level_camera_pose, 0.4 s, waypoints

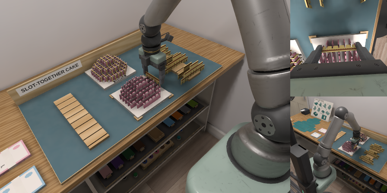R -5 520 670, 0 100 0, 65 0 -76, 89. Base. Camera 600, -5 69 72, 100 8 0
R499630418500600500565500424089 B500500500

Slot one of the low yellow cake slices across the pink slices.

R499635418500600500565500424083
